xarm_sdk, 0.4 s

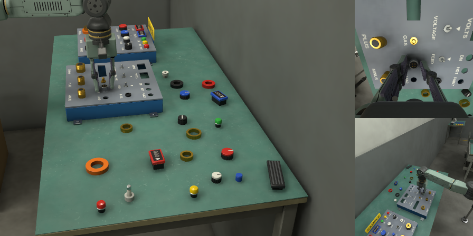R 813 87 72, 0 0 -100, 95 -31 0, 31. Base. Camera 423 -1030 664, 43 74 -52, 87 -50 1
arm.set_servo_cartesian([813.1, 86.7, 72.3, -179.8, 0.0, 71.8])
arm.set_gripper_position(218)
base.move(0.0, 0.0, 0.0)

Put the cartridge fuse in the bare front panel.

arm.set_servo_cartesian([813.5, 88.9, 94.9, -179.8, 0.0, 69.6])
